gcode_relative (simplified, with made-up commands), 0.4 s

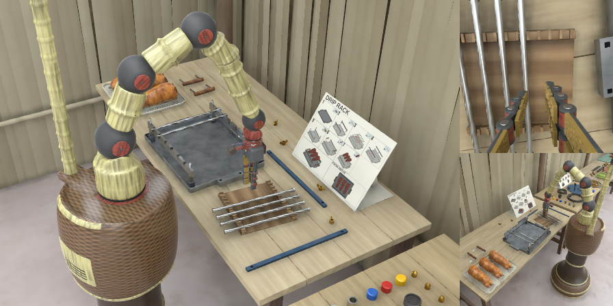R 480 -193 95, 0 1 -100, 46 89 0, 27. Base. Camera -868 -1258 1462, 61 53 -58, 66 -75 0

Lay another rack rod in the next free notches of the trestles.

G91 G1 X-5.1 Y-18.2 Z-21.4
